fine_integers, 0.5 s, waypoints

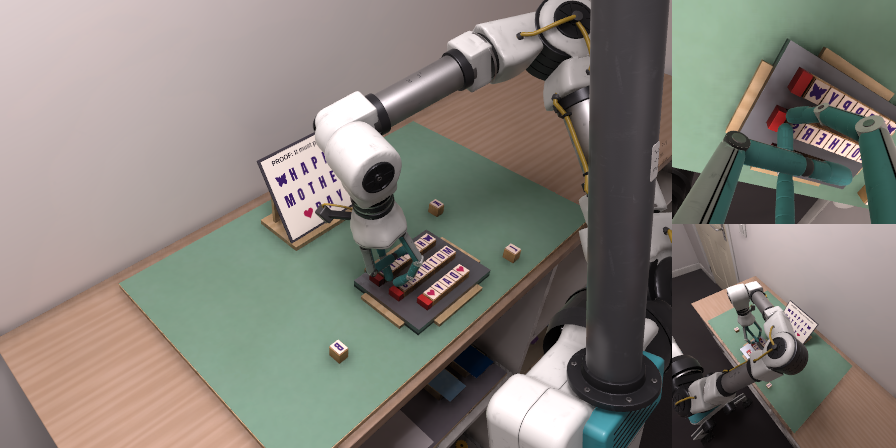R 441 -80 61, 0 -26 -97, -1 -97 26, 35, tips 0 53 154, 8 5 200, -7 6 200. Base. Camera 17 447 780, 54 -52 -66, -69 -72 0
44089,-8040,6085,28795,-83,21,3506,0,5328,15420,787,467,19963,-739,576,19981,0,0,0

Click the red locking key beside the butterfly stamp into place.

47656,-8063,4951,28787,-81,8,3522,0,5268,15472,765,420,19964,-726,567,19985,9,1,0
